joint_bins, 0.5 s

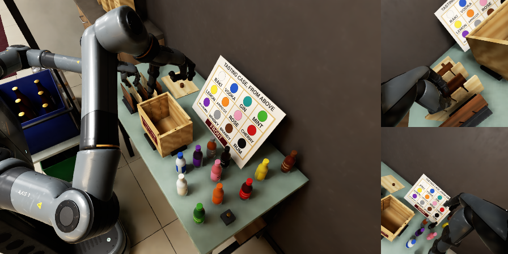R joints 74 77 -32 114 81 -97 51, 559 -236 472, 0 0 -100, 100 0 0, 96, tips 17 -13 122, 29 106 123, 6 107 125, -13 40 67. L joints 32 63 -42 117 39 -67 51, 592 220 130, 0 1 -100, -100 10 0, 11, tips 17 -33 123, 25 -61 124, 6 -61 125, -13 -41 67. Torso joints 656. Base. Camera 314 -705 911, 35 53 -77, 83 -56 -1

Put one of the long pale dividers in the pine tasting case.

128 128 128 128 128 128 128 255 128 128 128 128 128 128 128 128 128 128 128 128 124 122 123 121 120 134 130 0 128 122 128 128 134 128 128 135 128 128 128 128 128 128 128 128
